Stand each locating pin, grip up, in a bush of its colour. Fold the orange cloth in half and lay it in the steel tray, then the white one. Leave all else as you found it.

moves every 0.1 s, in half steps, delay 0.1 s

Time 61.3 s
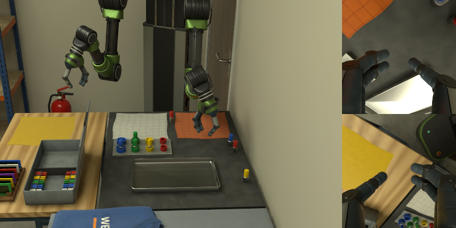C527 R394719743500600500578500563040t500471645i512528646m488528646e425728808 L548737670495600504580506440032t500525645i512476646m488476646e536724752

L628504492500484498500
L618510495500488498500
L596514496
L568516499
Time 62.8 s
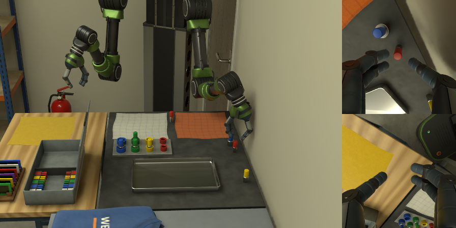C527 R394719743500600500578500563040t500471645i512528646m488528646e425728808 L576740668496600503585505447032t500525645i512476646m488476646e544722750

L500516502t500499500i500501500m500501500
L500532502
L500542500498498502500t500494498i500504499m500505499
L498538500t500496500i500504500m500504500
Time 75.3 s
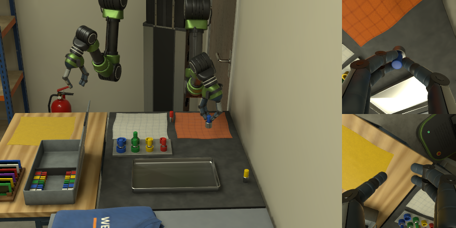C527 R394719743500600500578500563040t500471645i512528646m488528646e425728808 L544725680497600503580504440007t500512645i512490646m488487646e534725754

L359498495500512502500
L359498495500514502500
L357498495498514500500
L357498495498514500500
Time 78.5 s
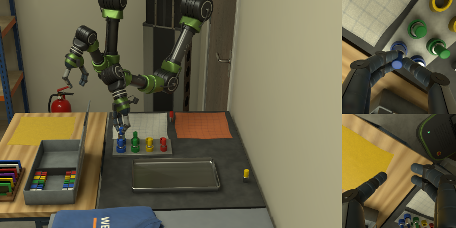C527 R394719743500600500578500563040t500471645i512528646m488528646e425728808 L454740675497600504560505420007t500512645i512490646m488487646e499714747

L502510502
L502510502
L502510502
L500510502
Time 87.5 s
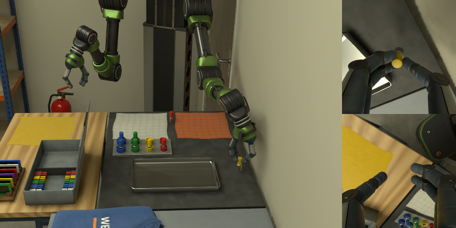C527 R394719743500600500578500563040t500471645i512528646m488528646e425728808 L572738622496600502581504441007t500513644i512487646m488489646e546697716

L404494599502510500500
L402496595502512500500
L399496593502512502500m500512495
L395496588502512502500
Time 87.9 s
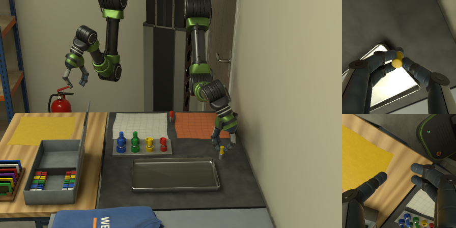C527 R394719743500600500578500563040t500471645i512528646m488528646e425728808 L553736641497600502576504435007t500512644i512488646m488489647e536713733

L392496584502510502500
L388496579502510500500
L385496575502510500500
L383496569502510500500
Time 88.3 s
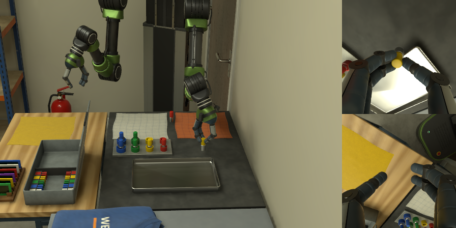C527 R394719743500600500578500563040t500471645i512528646m488528646e425728808 L535736655497600503572504431007t500512644i512488646m488489647e530719743

L380496563502512502500
L380496559502512502500
L377496556502510502500
L377496552500510500500
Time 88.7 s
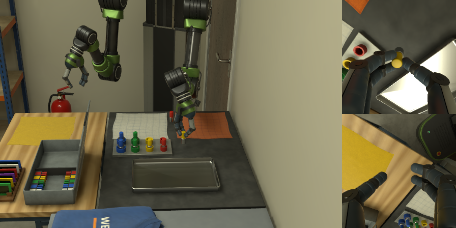C527 R394719743500600500578500563040t500471645i512528646m488528646e425728808 L515736665497600504567505426007t500512644i512488646m488489647e523722749

L377496550500510500500
L379496549500510500500
L386498546500510502500
L409510536502508502500
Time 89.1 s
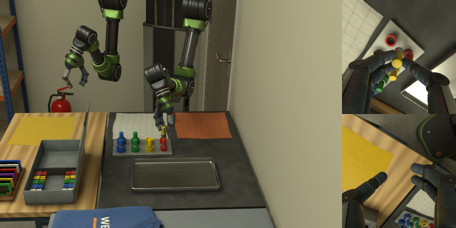C527 R394719743500600500578500563040t500471645i512528646m488528646e425728808 L494735674498600504563504422007t500512644i512488646m488489647e516722753

L438520525
L467520514
hold
hold
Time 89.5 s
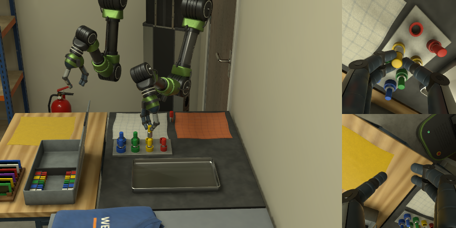C527 R394719743500600500578500563040t500471645i512528646m488528646e425728808 L483738677497600505561505421007t500512644i512488646m488489647e514722754

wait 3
L502498502
L504498500
hold
hold
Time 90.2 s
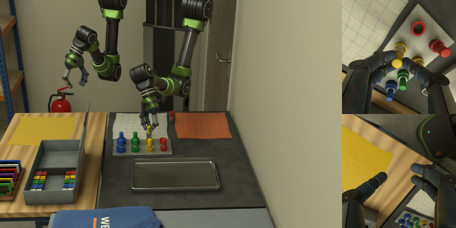C527 R394719743500600500578500563040t500471645i512528646m488528646e425728808 L483738678497600505561506421007t500512644i512488646m488489647e514722754

hold
L500500502498502500500
L500504502
L502508504
L502510504
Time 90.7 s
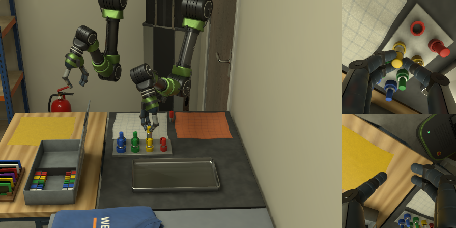C527 R394719743500600500578500563040t500471645i512528646m488528646e425728808 L483739677497600504560505420007t500512644i512488646m488489647e514722755

L502512504
L500512502
L500512500
L500512500
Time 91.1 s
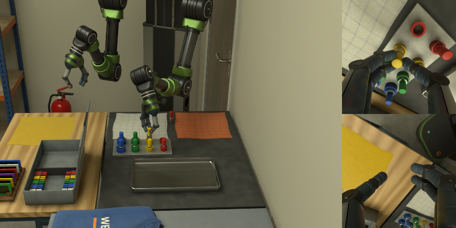C527 R394719743500600500578500563040t500471645i512528646m488528646e425728808 L484741678497600504560505420007t500512644i512488646m488489647e515723755

L500512502
L502512502
L502512502
L502512502
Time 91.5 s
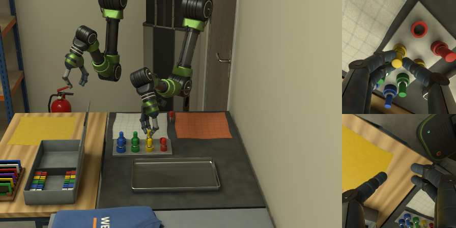C527 R394719743500600500578500563040t500471645i512528646m488528646e425728808 L483744677497600504560505420007t500512644i512488646m488489647e516723756

L500512502
hold
hold
hold
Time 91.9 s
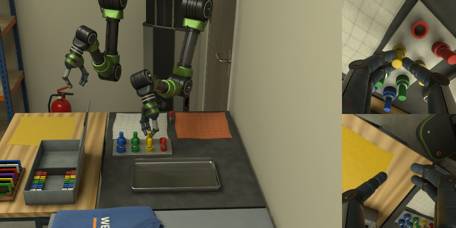C527 R394719743500600500578500563040t500471645i512528646m488528646e425728808 L483745677497600504560505420006t500512644i512488646m488489646e516723757

L500498502
hold
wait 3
Lt500489495i500511495
hold
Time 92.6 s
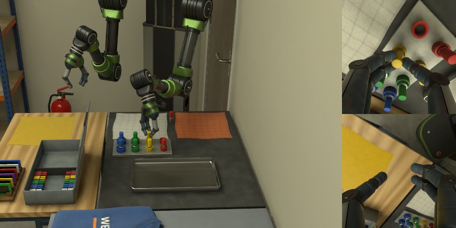C527 R394719743500600500578500563040t500471645i512528646m488528646e425728808 L483745677497600504560505420006t500512644i512488646m488489646e516723757

hold
Lt500492497i500508497m500508497
L502502502t500497499i500502499m500502499
Lt500501500i500499500m500499500
L502504502t500502500i500497500m500497500
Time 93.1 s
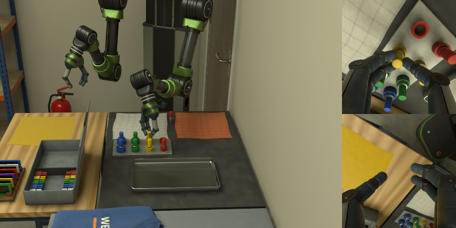C527 R394719743500600500578500563040t500471645i512528646m488528646e425728808 L483745677497600504560505420007t500513645i512488646m488489646e516723757

Lt500503500i500497500m500497500
Lt500504500i500495500m500495500
Lt500509500i500492500m500490500
Lt500507501i500494501m500492500
